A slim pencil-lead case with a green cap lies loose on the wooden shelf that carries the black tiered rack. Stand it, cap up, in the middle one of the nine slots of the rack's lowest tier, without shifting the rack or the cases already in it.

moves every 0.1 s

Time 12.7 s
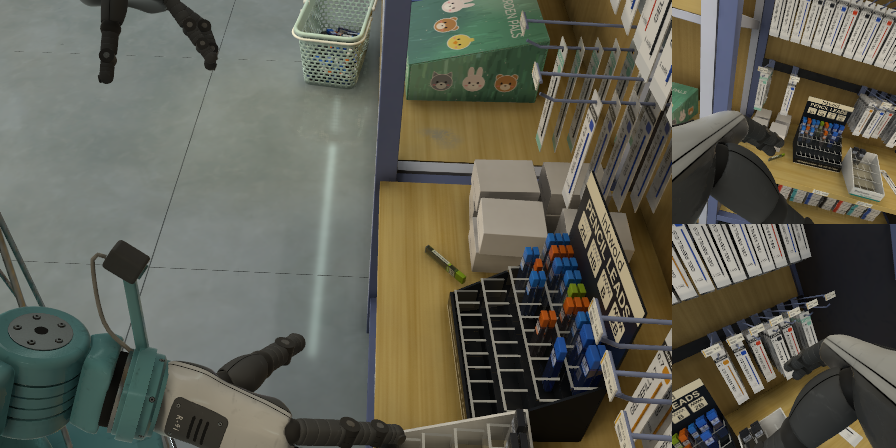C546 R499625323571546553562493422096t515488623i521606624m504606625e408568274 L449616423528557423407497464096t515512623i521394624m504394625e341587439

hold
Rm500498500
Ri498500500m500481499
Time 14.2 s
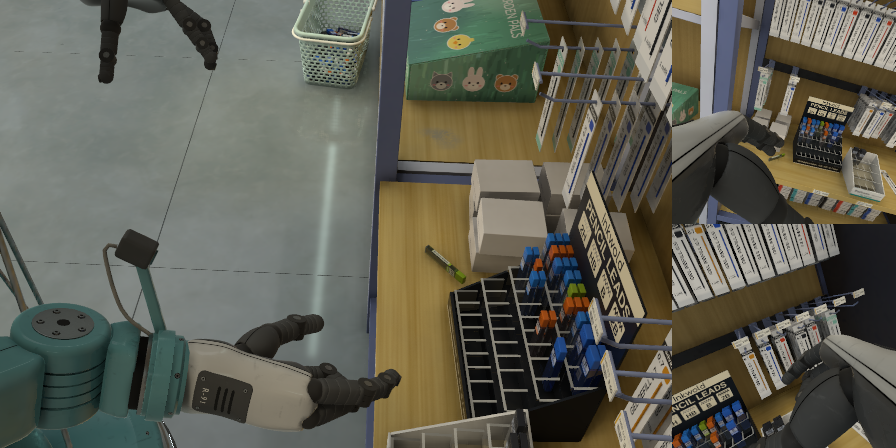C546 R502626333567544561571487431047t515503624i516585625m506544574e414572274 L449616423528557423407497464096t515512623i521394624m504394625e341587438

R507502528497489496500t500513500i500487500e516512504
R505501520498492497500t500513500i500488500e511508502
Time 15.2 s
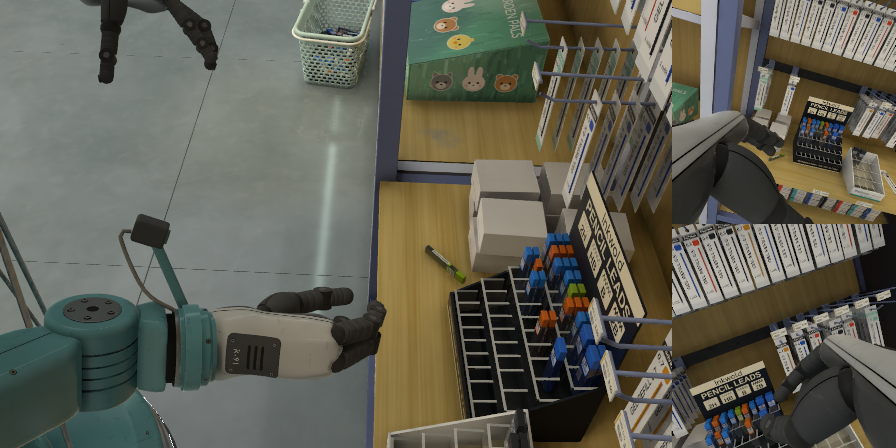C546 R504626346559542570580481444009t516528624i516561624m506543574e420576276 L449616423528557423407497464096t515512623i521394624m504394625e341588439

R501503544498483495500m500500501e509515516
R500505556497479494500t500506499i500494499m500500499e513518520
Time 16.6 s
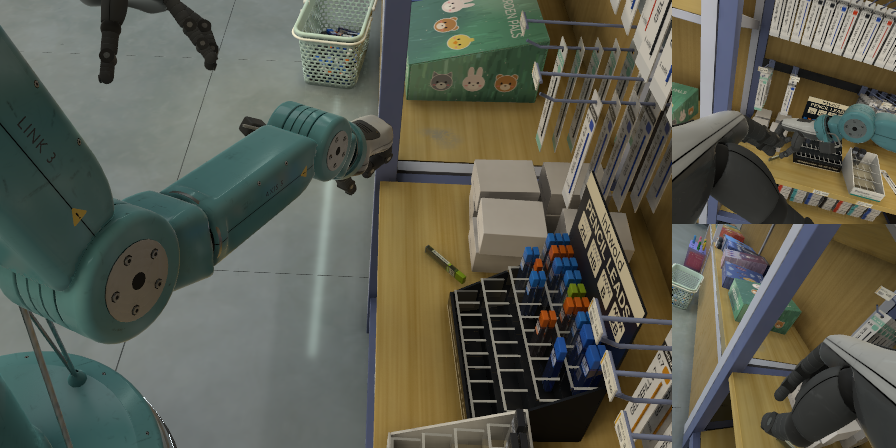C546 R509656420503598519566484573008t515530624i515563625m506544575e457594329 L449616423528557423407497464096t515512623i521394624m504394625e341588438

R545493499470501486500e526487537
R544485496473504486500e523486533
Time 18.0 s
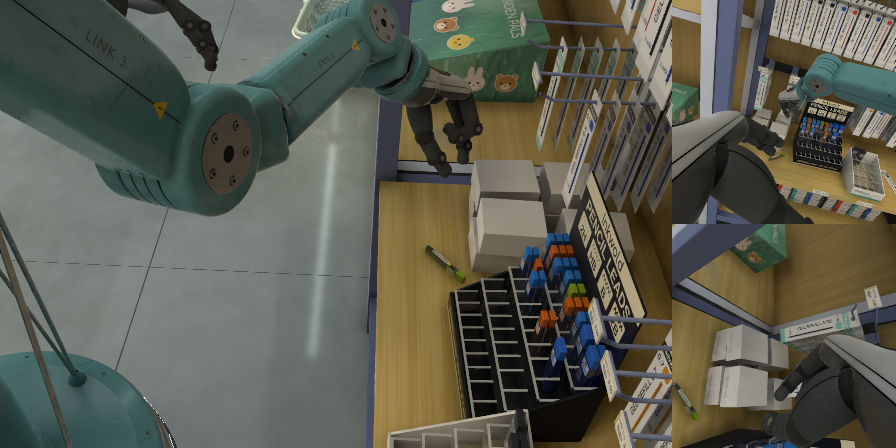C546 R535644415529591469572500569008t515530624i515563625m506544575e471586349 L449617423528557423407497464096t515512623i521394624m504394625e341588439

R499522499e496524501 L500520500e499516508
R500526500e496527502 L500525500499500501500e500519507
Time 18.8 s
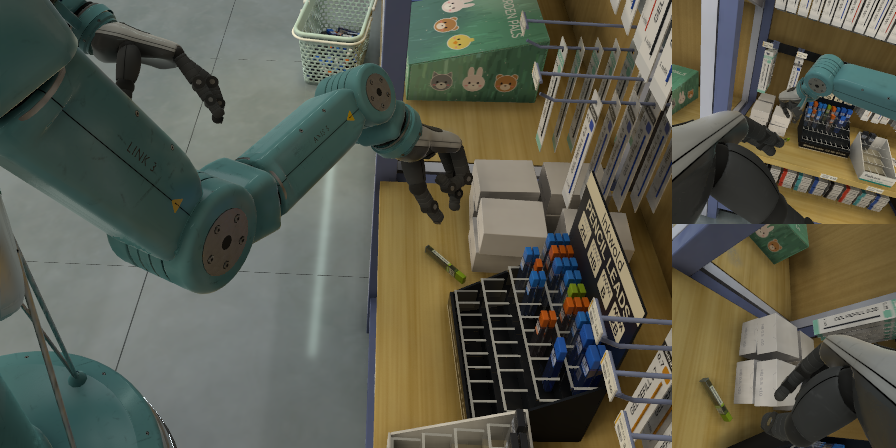C546 R535664414529591469572501569008t515530624i515563625m506544575e468608350 L449636423528557422407496464096t515512623i521394624m504394625e341603444

R500520501e497526502 L500520500e500518506
R500519500e496526502 L500520500e500518507
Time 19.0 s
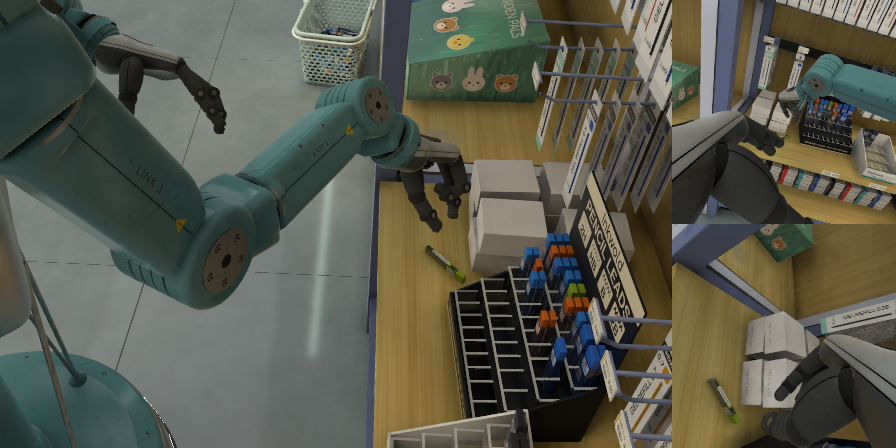C546 R535669415529591469572500569008t515530624i515563625m506544575e467613350 L449641423528557422407496464096t515512623i521394624m504394625e341607445

R500514500e495526501 L500515500e499517508
R501507500e495520501 L500508500500500499500e499512509
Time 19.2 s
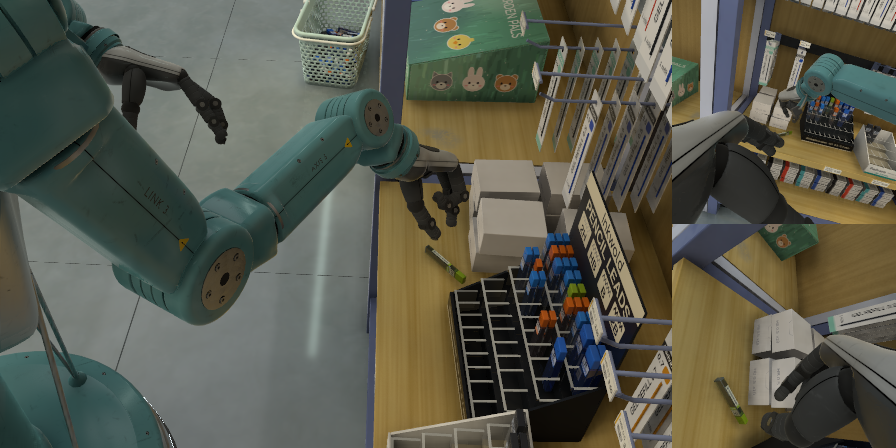C546 R535672414529591469572500569008t515530624i515563625m506544575e466619350 L449644423528557422407496464096t515512623i521394624m504394625e341611447

R501501501e496509501 Le499504506
hold
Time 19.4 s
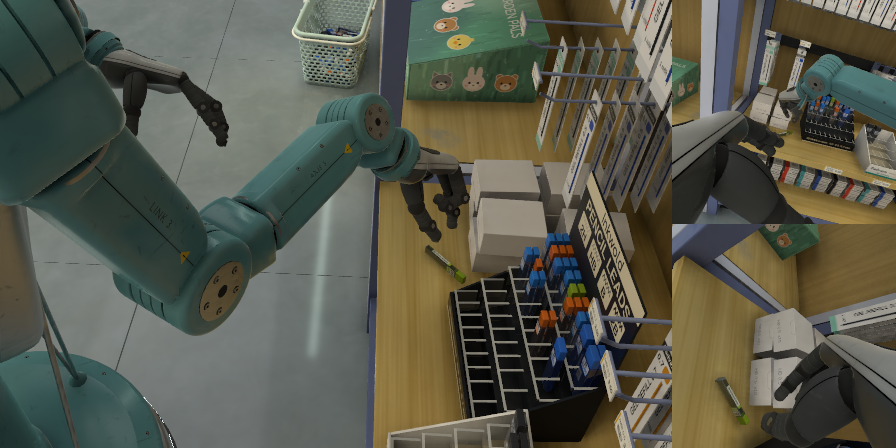C546 R535672415529591469572500569008t515530624i515563625m506544575e466621351 L449645423528557423407497464096t515512623i521394624m504394625e340612449

hold
R500502499500500500500 L501501500
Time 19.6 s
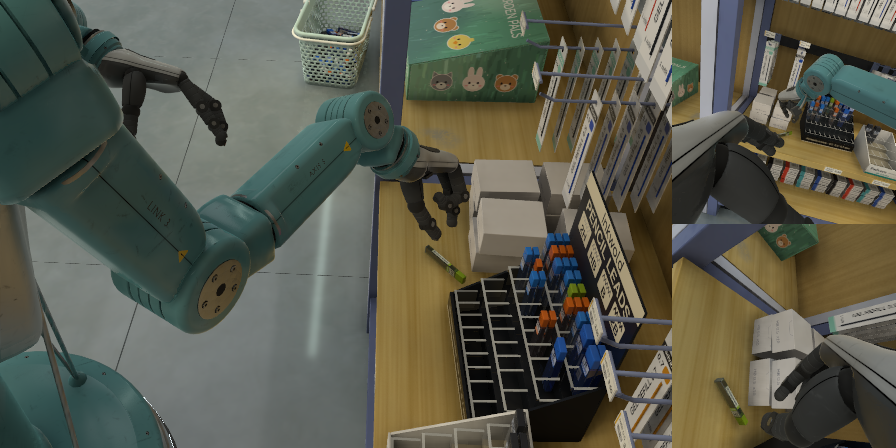C546 R535672415529591469572500569008t515530624i515563625m506544575e466621351 L449644423528557423407497464096t515512623i521394624m504394625e340612449

hold
R501504500
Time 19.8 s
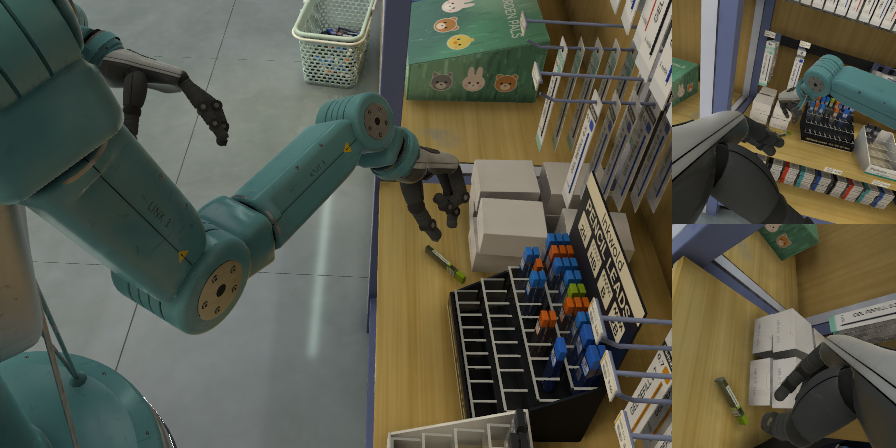C546 R535672415529591469572500569008t515530624i515563625m506544575e466621351 L449644423528557423407497464096t515512623i521394624m504394625e340612449

R503510501e510499497
R505518501500499500500e517497495
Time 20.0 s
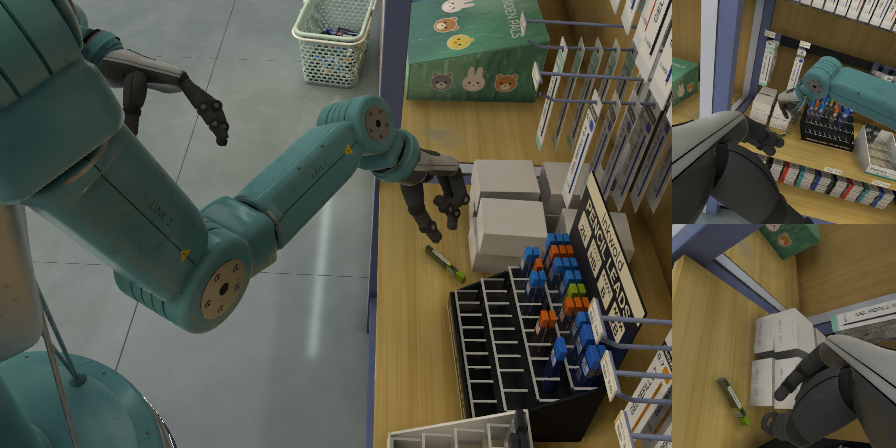C546 R535674415529591469572500569008t515530624i515563625m506544575e467621350 L449644423528557423407497464096t515512623i521394624m504394625e340612449

R507525499e521496495
R507528498e521495497
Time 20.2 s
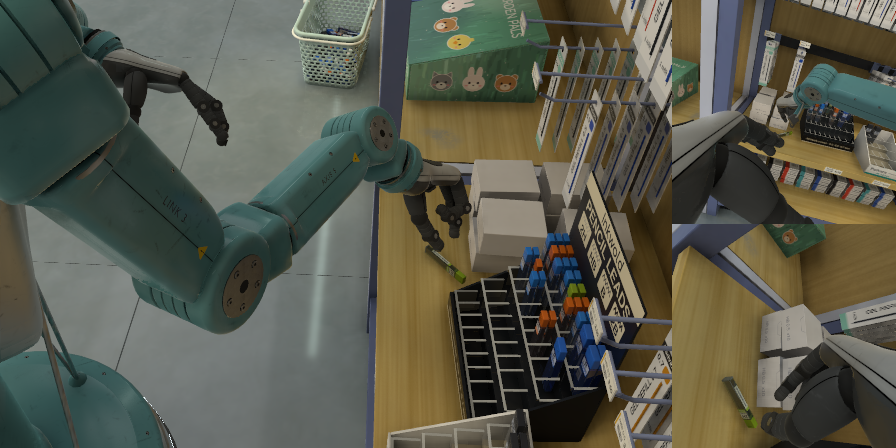C546 R536677415529591469572500570008t515530624i515563625m506544575e471620350 L449644423528557423407497464096t515512623i521394624m504394625e340612449

R507529496e516495500
R507524496e509495503
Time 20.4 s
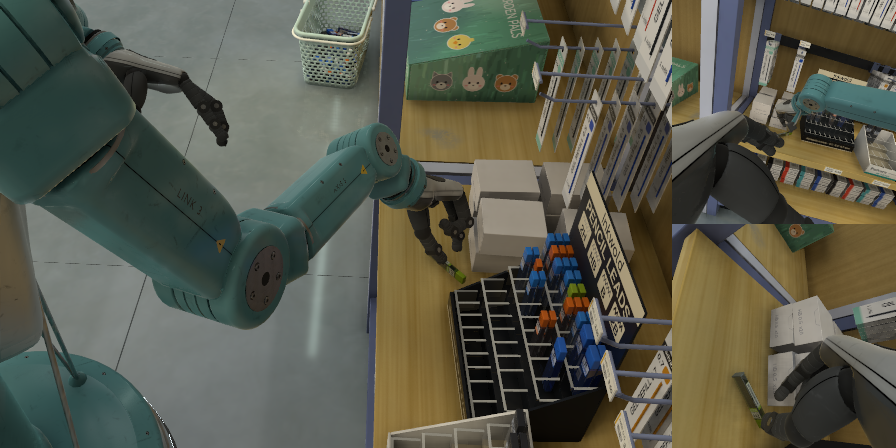C546 R538685414529591469572500570008t515530624i515563625m506544575e475619350 L449645423528557423407497464096t515512623i521394624m504394625e340612449

R505517496
R503512497
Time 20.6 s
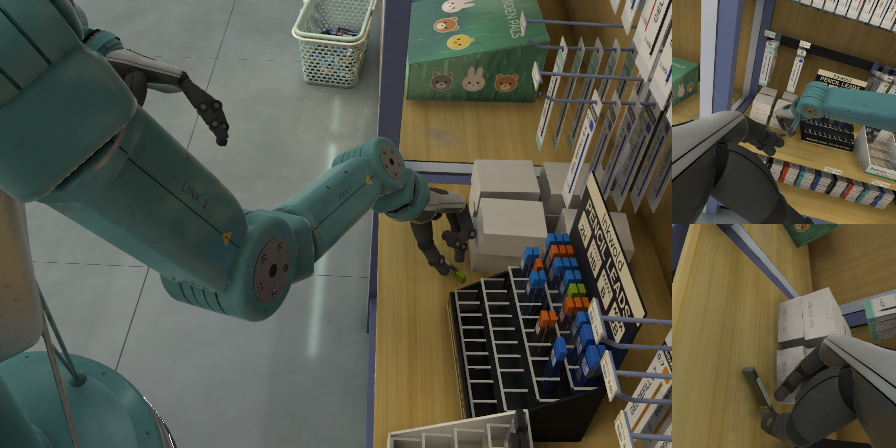C546 R539689413529591470572500570008t515530624i515563625m506544575e476618351 L449644423528557423407497464096t515512623i521394624m504394625e340612449

R502508498
R501505499
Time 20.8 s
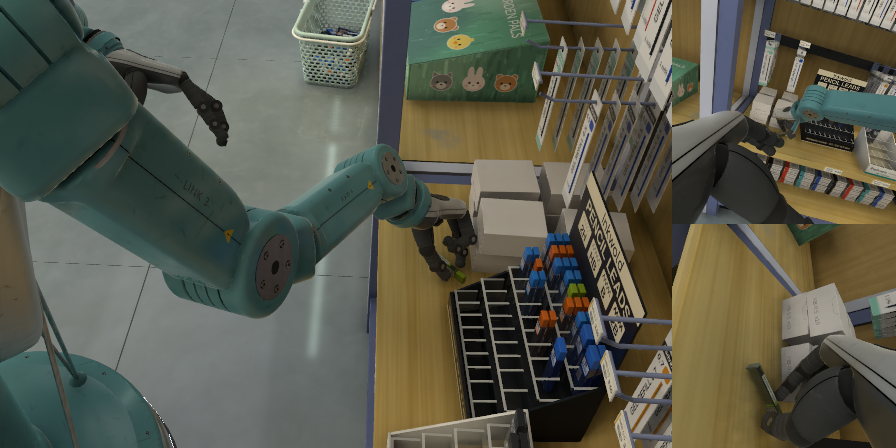C546 R540691413530591470572500570008t515530624i516562625m506544575e477618351 L449644423528557423407497464096t515512623i521394624m504394625e340612449

R500503499
hold
Rt500501500i499502500
L500500500
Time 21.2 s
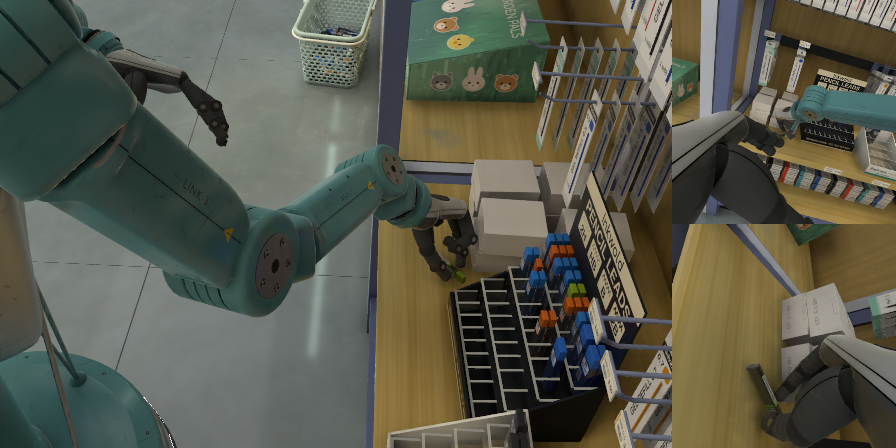C546 R540691413530591470572500570008t515530624i515562625m506544574e477618351 L449644423528557422407497464096t515512623i521394624m504394625e340612449

Rt500505500i500496500
Ri500497500
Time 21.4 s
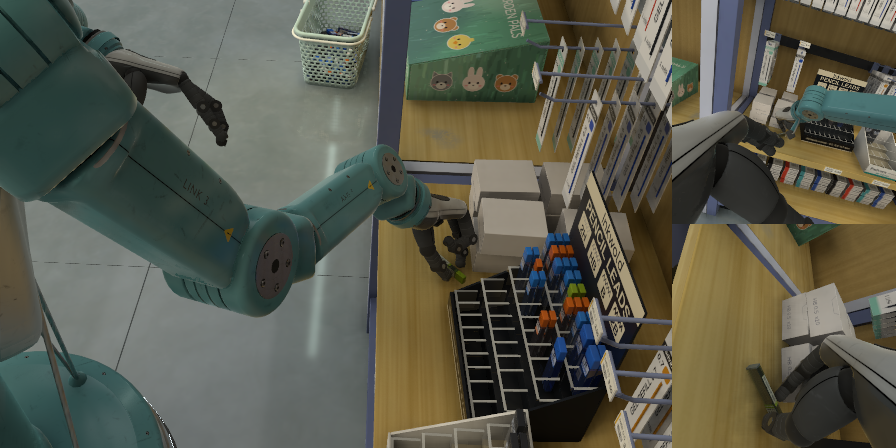C546 R540691413530591470572500570006t514532624i515561625m506544574e477618351 L449644423528557423407497464096t515512623i521394624m504394625e340612449

Rt501505500i501496500
Rt501504500i501495500
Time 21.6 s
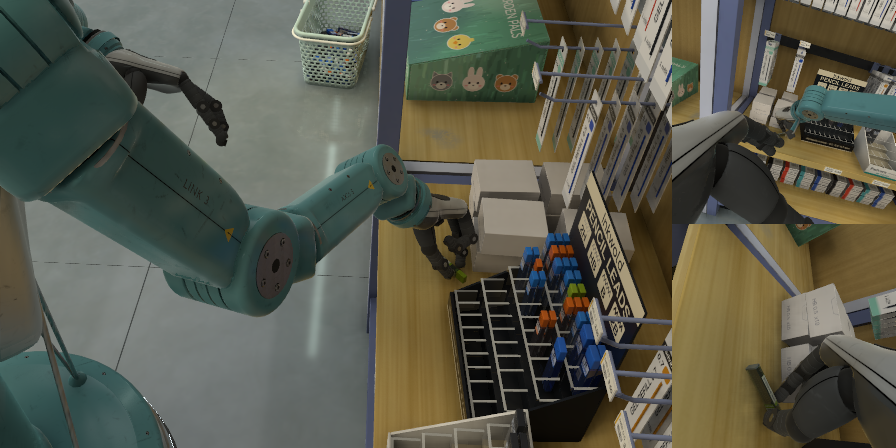C546 R540691413530591470572499570003t515534624i516560625m506543574e477618351 L449644423528557423407497464096t515512623i521394624m504394625e340612449

Rt501504500
Rt500504500i500494500
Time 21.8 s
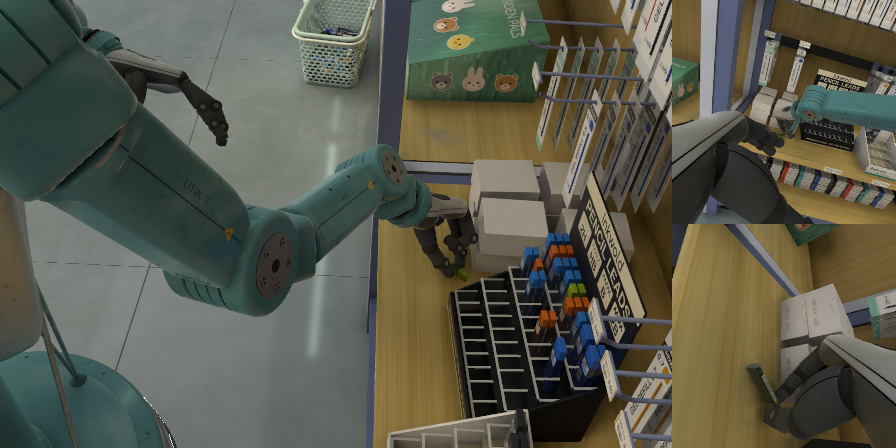C546 R540690413530591470572499570000t515536624i516559626m506543574e477618351 L449644423528557423407497464096t515512623i521394624m504394625e340612449

Rt500504500i501493499
Rt500504500i501492499
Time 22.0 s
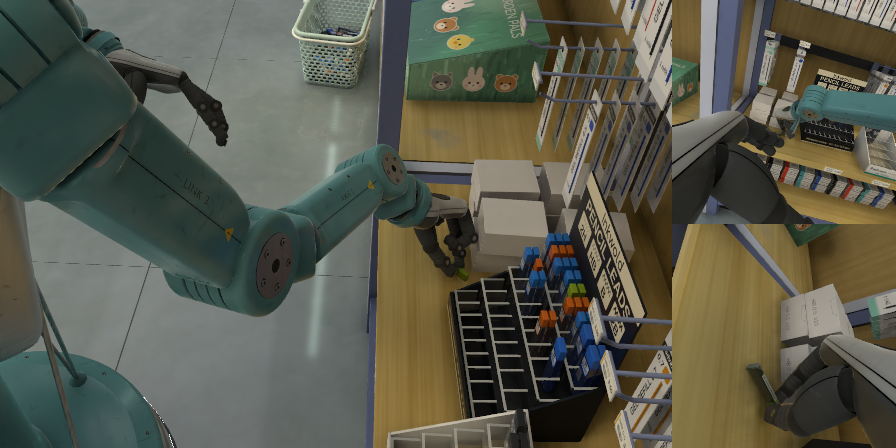C546 R540690413530591470572499570000t515538625i516558626m506543574e477618351 L449644423528557423407497464096t515512623i521394624m504394625e340612449

Rt500501500i501495499
Rt500503499i501493498m500500498
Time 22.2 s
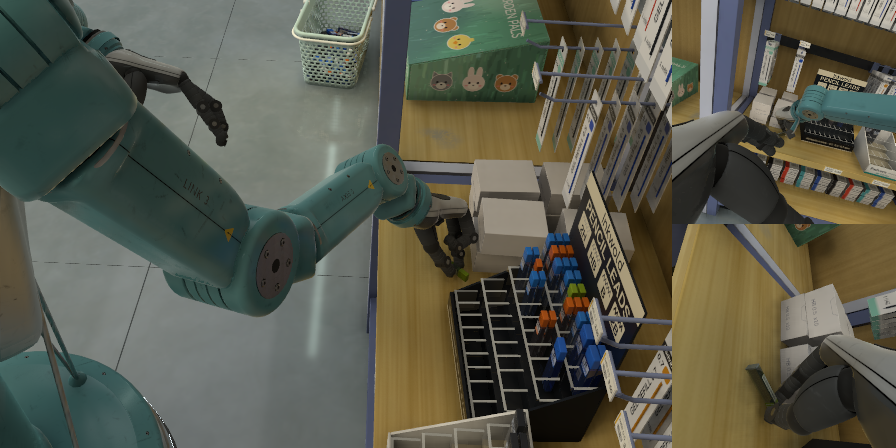C546 R540690413530591470572499570000t515538625i516557627m506543574e477618351 L449644423528557423407497464096t515512623i521394624m504394625e340612449

Rm500500497
Rt500506498i501491498
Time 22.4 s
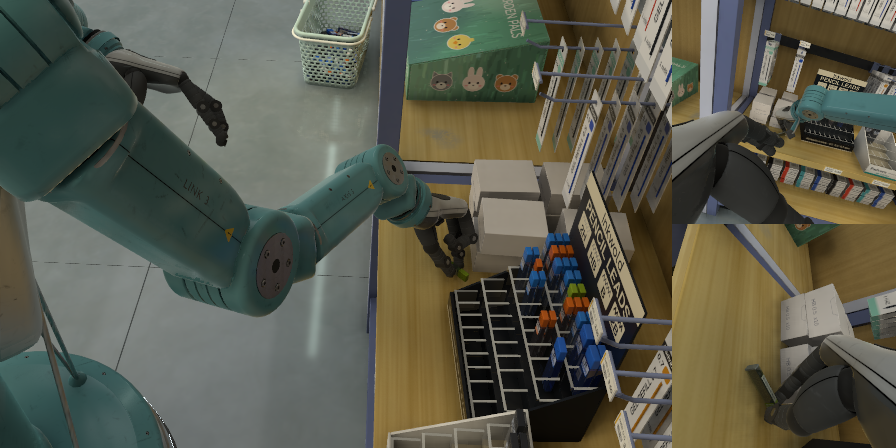C546 R540690413530591470572499570000t515538625i516556626m506544572e477618351 L449644423528557423407497464096t515512623i521394624m504394625e340612449

Ri501492498m500500497
hold
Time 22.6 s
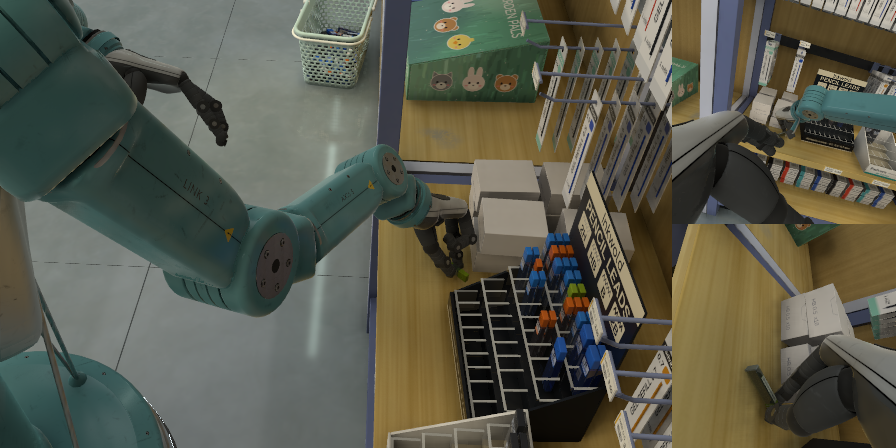C546 R540691413530591470572499570000t515538625i516555626m506544571e477618351 L449644423528557423407497464096t515512623i521394624m504394625e340612449

Rt501506499m500500497
R498502497
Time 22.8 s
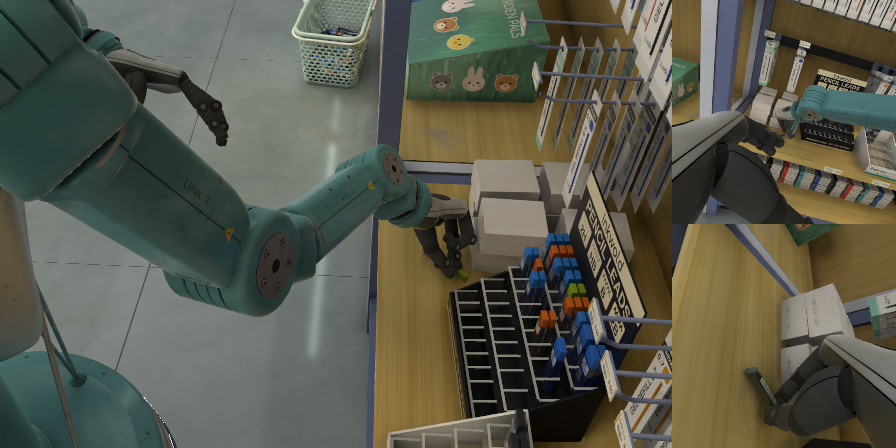C546 R540691413530591470572499570000t514536625i516553626m506544569e477618351 L449644423528557423407497464096t515512623i521394624m504394625e340612449

R495501496501500501500
R494500496503500503500
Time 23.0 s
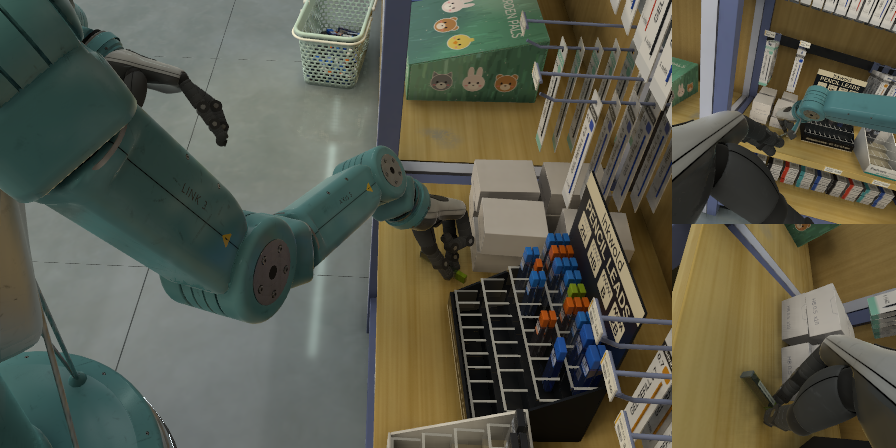C546 R539690413529591471572499570000t514536626i516553626m506544568e476618350 L449644423528557422407497464096t515512623i521394624m504394625e340612449

R495500496506500506500
R496500496508500509500
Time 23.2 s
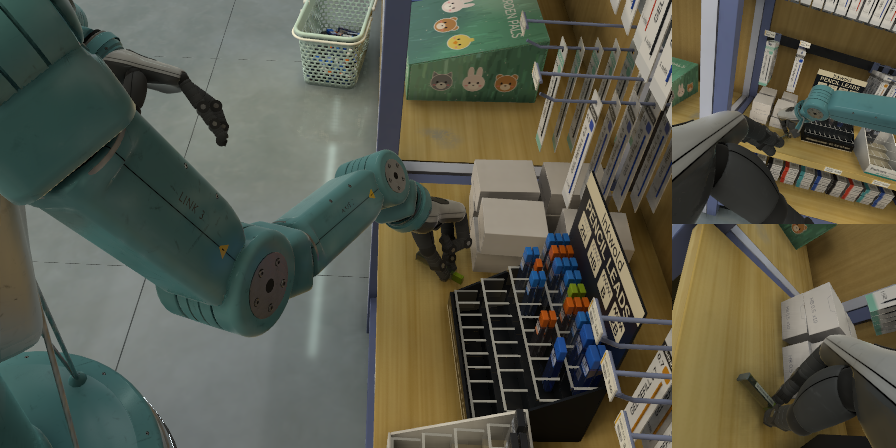C546 R538690412524594476572499570000t514536626i516553626m506544568e476619348 L449644423528557422407497464096t515512623i521394624m504394625e340612449

R496500495511500512500
R497500495513500513500e512500476
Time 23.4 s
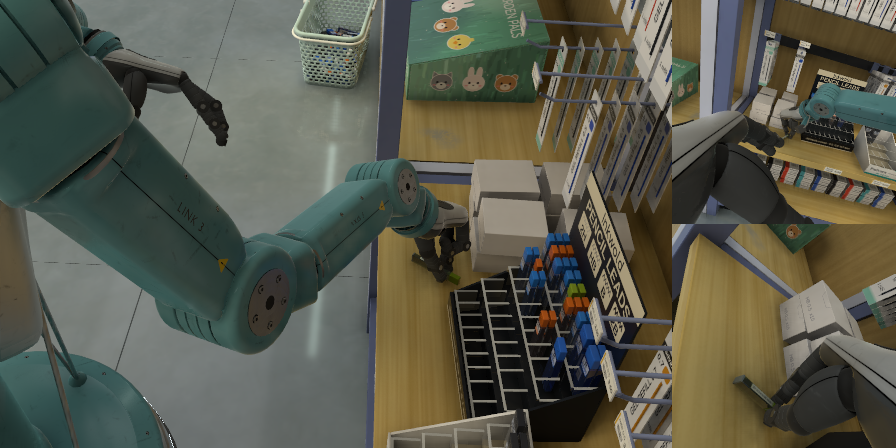C546 R537690411516597484572500570000t514536626i516553626m506544568e476620344 L449644423528557422407497464096t515512623i521394624m504394625e340612449

R497500495513500513500e515498476
R497501495513500513500e511498480
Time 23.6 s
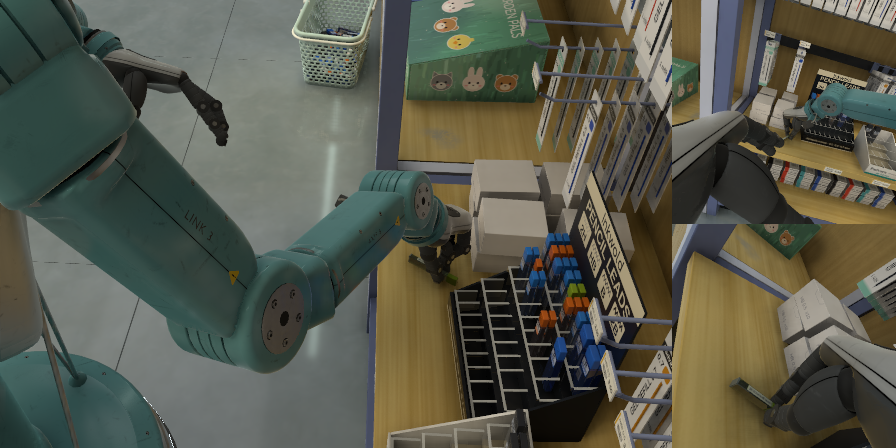C546 R536690411507600493572500570000t514535626i516553626m506544568e480619339 L449644423528557423407497464096t515512623i521394624m504394625e340612449

R497501495513500513500e506499484
R499501495513500513500
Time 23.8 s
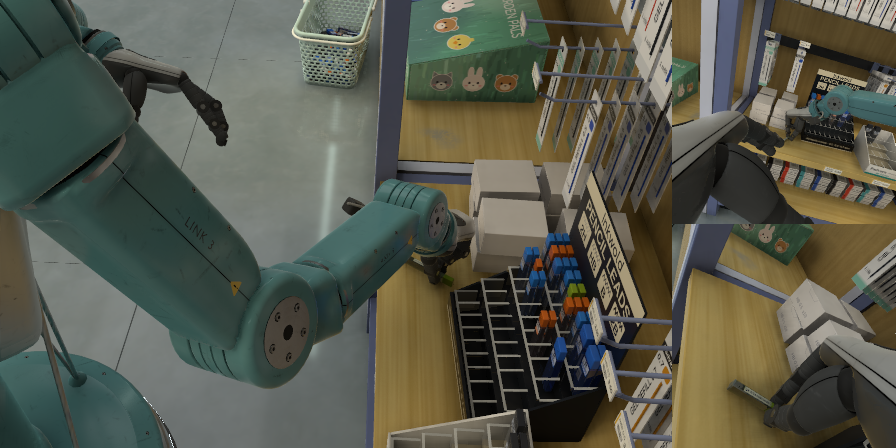C546 R535690410497600503572500570000t514535626i516552626m506544568e481619335 L449644423528557422407497464096t515512623i521394624m504394625e340612449

R499501496513500513500
R499501496513500513500
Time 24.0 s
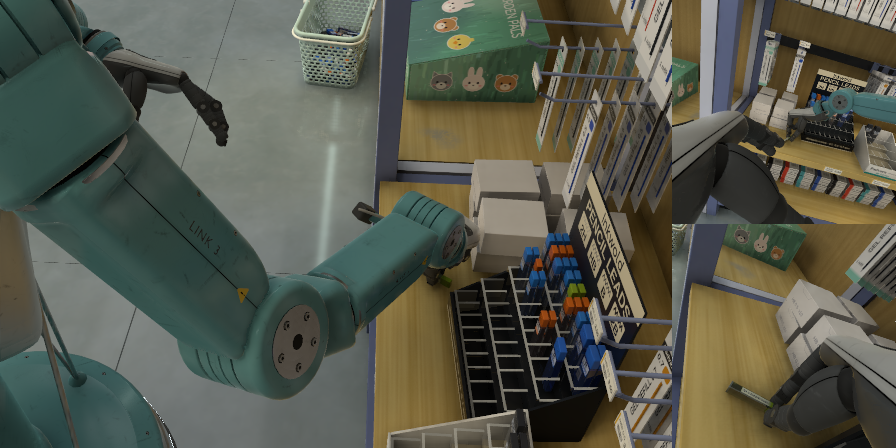C546 R535690410488599512572500570000t514535626i516552626m506544568e483618332 L449644423528557422407497464096t515512623i521394624m504394625e340612449

R499501497514500513500
R500502497513500512500
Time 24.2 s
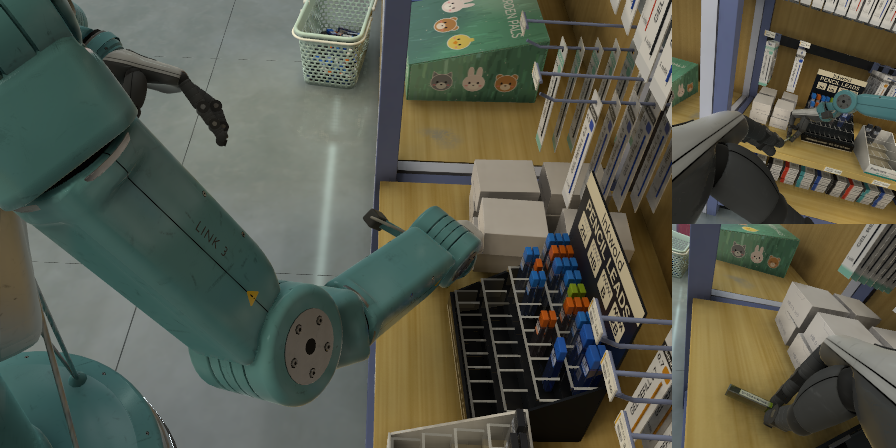C546 R534690409479595522572499570000t514535626i516552626m506544568e486617330 L449644423528557423407497464096t515512623i521394624m504394625e340612449

R500502497511500511500
R499498498508500508500
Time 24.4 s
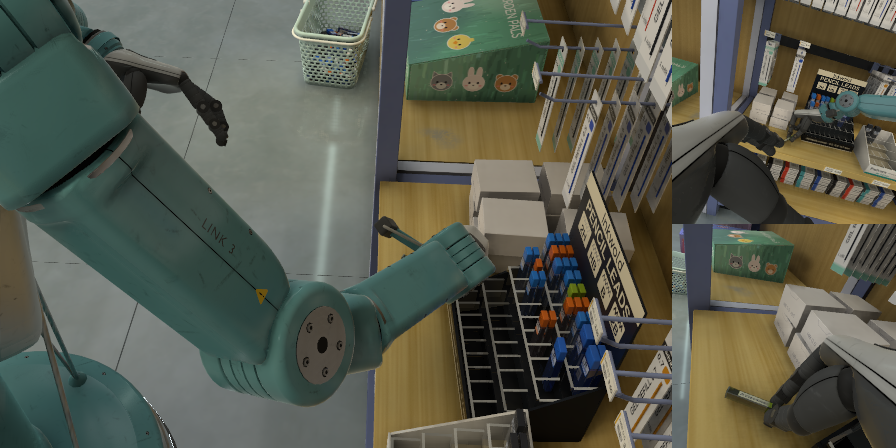C546 R534690409473592529572500570000t514535626i516552626m506544568e488616329 L449644423528557422407497464096t515512623i521394624m504394625e340612449

R499492498
R498485499500499499500
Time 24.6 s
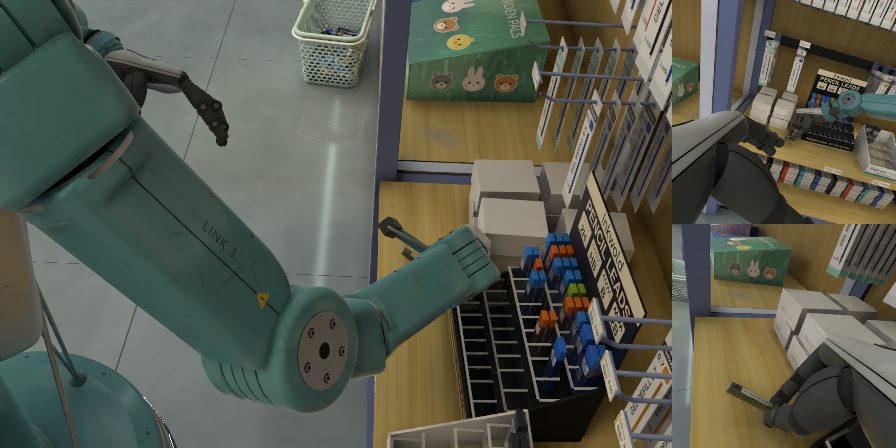C546 R534688409471591530572499570000t514535626i516552626m506544568e488616327 L449644423528557422407497464096t515512623i521394624m504394625e340612449

R496482498496498494500
R496482497494497489500
